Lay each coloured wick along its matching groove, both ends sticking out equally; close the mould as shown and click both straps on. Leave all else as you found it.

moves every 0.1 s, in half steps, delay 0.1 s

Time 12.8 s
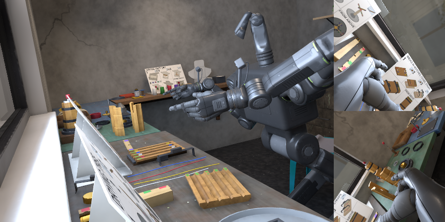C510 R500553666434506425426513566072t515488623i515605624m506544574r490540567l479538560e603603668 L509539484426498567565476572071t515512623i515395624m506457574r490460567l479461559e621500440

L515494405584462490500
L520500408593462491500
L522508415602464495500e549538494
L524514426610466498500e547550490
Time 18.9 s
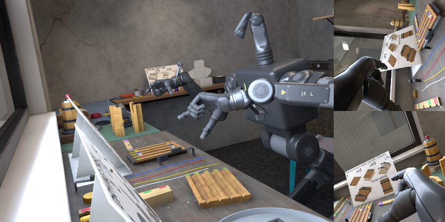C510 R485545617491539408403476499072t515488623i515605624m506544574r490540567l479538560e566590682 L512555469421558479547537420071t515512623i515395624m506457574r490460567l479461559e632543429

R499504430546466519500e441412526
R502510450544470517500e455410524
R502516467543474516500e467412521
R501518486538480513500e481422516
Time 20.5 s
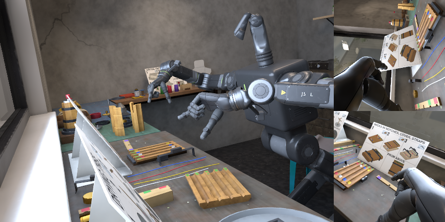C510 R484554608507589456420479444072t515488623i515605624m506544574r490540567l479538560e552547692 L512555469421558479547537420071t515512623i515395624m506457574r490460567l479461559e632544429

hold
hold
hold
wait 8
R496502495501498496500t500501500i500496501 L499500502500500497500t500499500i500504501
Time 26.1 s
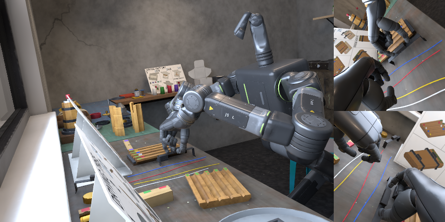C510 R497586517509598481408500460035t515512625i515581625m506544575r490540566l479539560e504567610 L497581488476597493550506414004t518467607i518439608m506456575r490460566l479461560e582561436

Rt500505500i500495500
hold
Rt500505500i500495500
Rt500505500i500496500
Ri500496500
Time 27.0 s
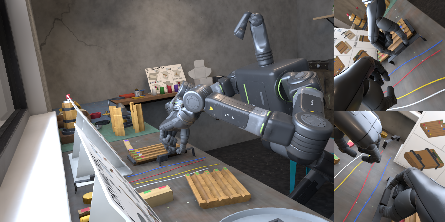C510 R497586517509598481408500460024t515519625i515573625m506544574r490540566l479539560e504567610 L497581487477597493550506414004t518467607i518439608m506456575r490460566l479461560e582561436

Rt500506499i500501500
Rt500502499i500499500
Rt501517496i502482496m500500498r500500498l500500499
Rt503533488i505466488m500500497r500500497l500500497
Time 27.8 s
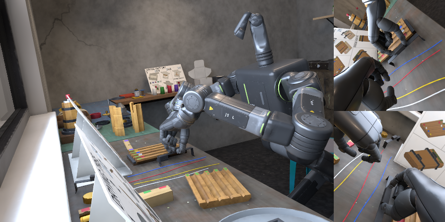C510 R497586517509598481408500460018t514525624i516573625m506544570r490540562l479539556e504567610 L497581488477597493550506414004t518467607i518439608m506456575r490460566l479461560e582561436

Rt504519495i501479495m500500497r500500497l500500498
Rm500500497r500500497l500500498
R502490504m500500497l500501498
R502476504
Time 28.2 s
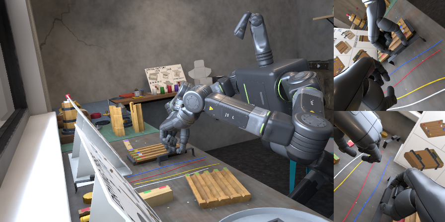C510 R497586517509598481408500460020t516523624i514572625m506544566r490540559l479540554e504567610 L497581487477597493550506414004t518467607i518439608m506456575r490460566l479461560e582561436

R497460510m500500497r500501498l500501498
R491448523
R482454549
R471474578t501521495m500501499r499502499l500501499
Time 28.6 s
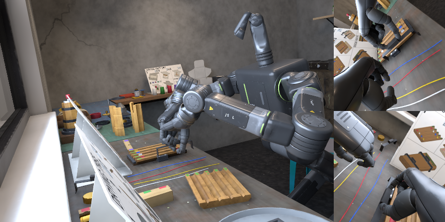C510 R495576522508598481408500460020t516523624i514572625m506544563r491541557l478541551e502563613 L497581487476597493550506414004t518467607i518439608m506456575r490460566l479461560e582561436

R463492595500502500500e503500591
R461498598e508502597
R462498596e515502595
R463500599
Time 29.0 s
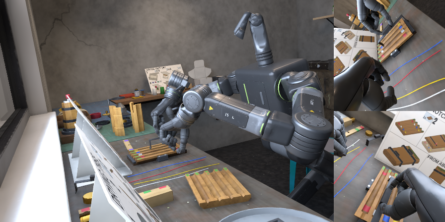C510 R487576543508598481408500461020t516523625i514572625m506545562r490543556l478542551e504563633 L497581488477597493550506414004t518467607i518439608m506456575r490460566l479461560e582561436

R462496596
R462498596500502500500t500521494r500501500
R463498595
R462498596
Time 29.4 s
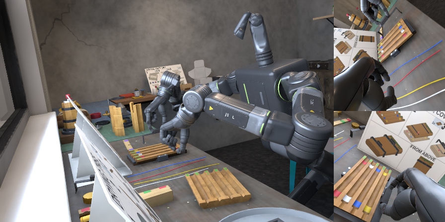C510 R480576561508598480408500462020t515523624i514572625m506545562r490543556l478542551e509563648 L497581488476597493550506414004t518467607i518439608m506456575r490460566l479461560e582561436

R466506587
R476524564
R486536537t502525492i505475492
R494536515t501520494i504479494
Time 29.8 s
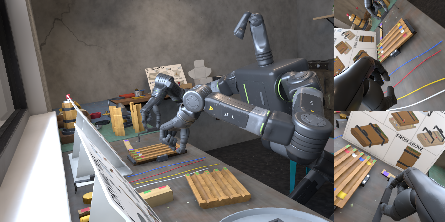C510 R474579577508598480408500462020t515523624i514572625m506545562r490543556l478542551e518563663 L497581488476597493550506414004t518467607i518439608m506456575r490460566l479461560e582561436

R500528503502502501500e509504509
R503520500
R503510500i502480495
hold
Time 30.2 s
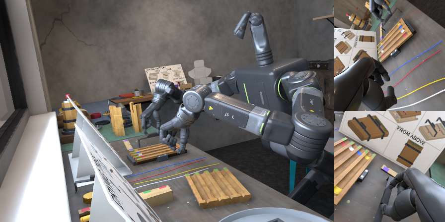C510 R473585578508598481407500462020t514523624i516572625m506545562r490543556l478542551e520565666 L497581488477597493550506414004t518467607i518439608m506456575r490460566l479461560e582561436

R503500500
hold
Rt503521495
hold
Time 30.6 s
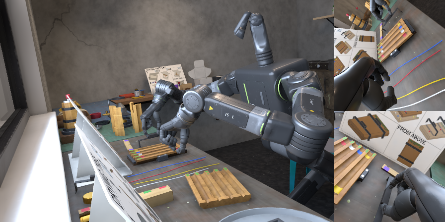C510 R473586578508598481407500463020t514523624i516572625m506545562r490543556l478542551e521565666 L497581488477597493550506414004t518467607i518439608m506456575r490460566l479461560e582561436

Rt502515496i501484496
Rt500505499i500495499
Rt500499500i500501500
Rt500499500
Rt500498500i500502500
Rt500498500i500502500
Rt500493500i500505500m500500502r500499501l500499501
Rt501489500i500506500m500499506r500500503
Rt501489500m500498507r500499504l501498505
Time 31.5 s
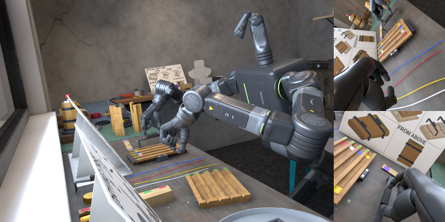C510 R473586578508598481407500462028t514518624i516578625m506545564r490543557l478541551e521565666 L497581488477597493550506414004t518467607i518439608m506456575r490460566l479461560e582561436

Rt501491500m500499507r500499503l501499503
R502498501t501495500m500500506r500498506l501499506
Rt501499500
Rt500503500r500499504l500499504
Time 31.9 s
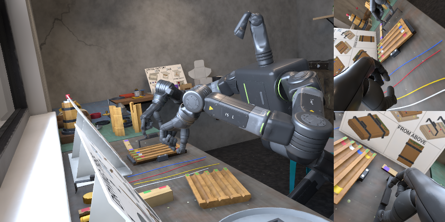C510 R473586578508598481407500462039t515508624i516581625m506543572r490541561l479540556e521565666 L497581488477597493550506414004t518467607i518439608m506456575r490460566l479461560e582561436

Rt499504500i499501500
R502496501t500503500i500499500r500500501
R502484501t500506500i500494500m500500499l501500499
R502468501t501510500i501490499m500500497r500500497l501500497
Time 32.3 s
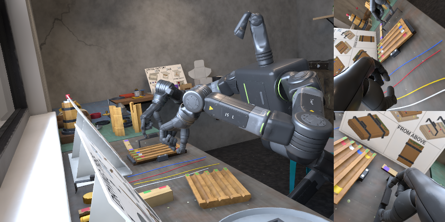C510 R473586578508598481407500462036t515511624i515581625m506543574r490540565l478539559e521565666 L497581488477597493550506414004t518467607i518439608m506456575r490460566l479461560e582561436

R501452498t500500501i500502500m500500501r500500501l500500501
R502440501498498499500t500496500l500500501
R502432514494488495500r500500502
R503432527489478492500
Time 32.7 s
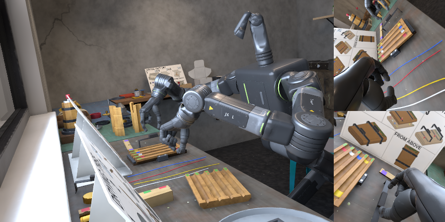C510 R473577578508598481408500462032t515514625i515579625m506543574r490540566l479539559e519562664 L497581488477597493550506414004t518467607i518439608m506456575r490460566l479461560e582561436

R501444536484472491500
R501458536483470490500
R500466534483472490500
R500470530485476489500
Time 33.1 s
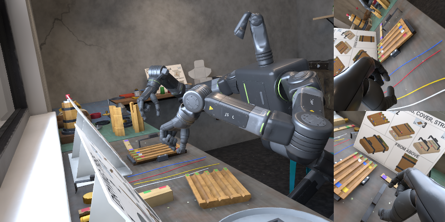C510 R474565584519595473416501445035t515512624i515581625m506543574r490540566l479539559e521559669 L497581488476597493550506414004t518467607i518439608m506456575r490460566l479461560e582561436

R502476524489482492500
R503484512492488497500
R504492505
R502496501500498500500
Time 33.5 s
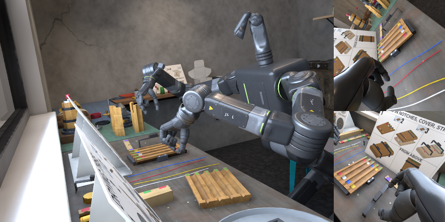C510 R474560589528591468425500434035t515512624i515581625m506543574r490540566l479539559e523558670 L497581488477597493550506414004t518467607i518439608m506456575r490460566l479461560e582561436

hold
hold
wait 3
R504498498
hold
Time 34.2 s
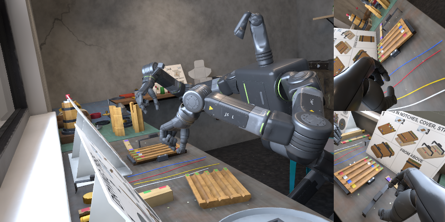C510 R474560589528591469426500433035t515512624i515581625m506543574r490540566l479539559e522558670 L497581488477597493550506414004t518467607i518439608m506456575r490460566l479461560e582561436

hold
hold
L501510496504500495500
L501524491507500490500
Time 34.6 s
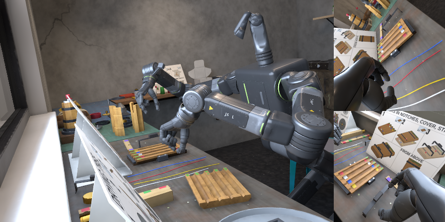C510 R474560589528591469426500433035t515512624i515581625m506543574r490540566l479539559e522558670 L497582487478597494551506414004t518467607i518439608m506456575r490460566l479461560e582561436

L502538487510500483500
L502544484513498479500
L501546486513498479500e494512505
L502544487510500483500
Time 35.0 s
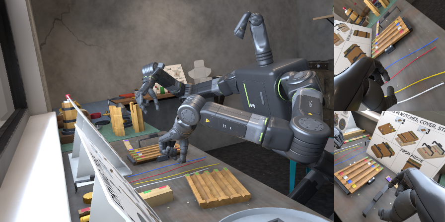C510 R474560589528591469426500433035t515512624i515581625m506543574r490540566l479539559e522559670 L497591485492600502552506415004t518467607i518439608m506456575r490460566l479461560e582564437

L501536491507500490500
L502528497
L503524500
L503520500498500499500
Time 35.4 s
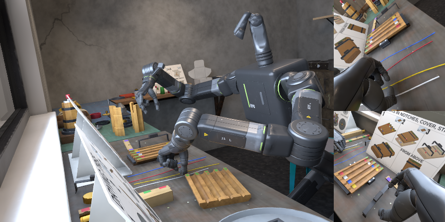C510 R474560589528591469426500433035t515512624i515581625m506543574r490540566l479539559e522559670 L498598484496600505552506415004t518467607i518439608m506456575r490460566l479461560e582566438

hold
L502504501
L502504501
hold
Lt500498501i500502500
Lt500496501i501505500
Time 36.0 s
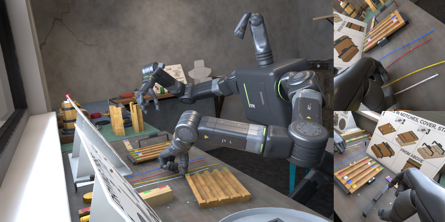C510 R474560589528591469426500433035t515512624i515581625m506543574r490540566l479539559e522559670 L498599484497600504552505415004t518467606i518439608m506456575r490460566l479461560e582567438

hold
Li501505501
Li500504501
Lt500499500i500504500
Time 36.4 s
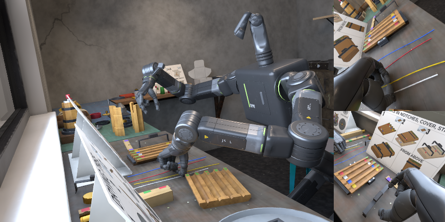C510 R474560589528591469426500433035t515512624i515581625m506543574r490540566l479539559e522559670 L498599484497600504552506415000t518463606i519445608m506456575r490460566l479461560e582567438

Lt500498500i500505499
Lt500497500
Lt500497501i501504500
Lt500497501
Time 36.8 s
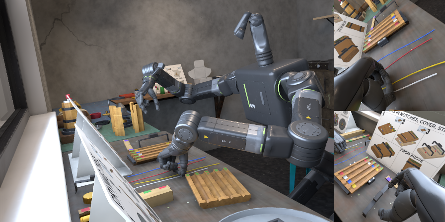C510 R474560589528591469426500433035t515512624i515581625m506543574r490540566l479539559e522559670 L497599484497600505552506415000t518461606i519449607m507456574r490460566l479461560e582567438

Lt500496500
Lt500498499i500502499
Lt500496497i500505497m500500497r500500497l500500498
Ll501500497
L503504500m500500497r500500497
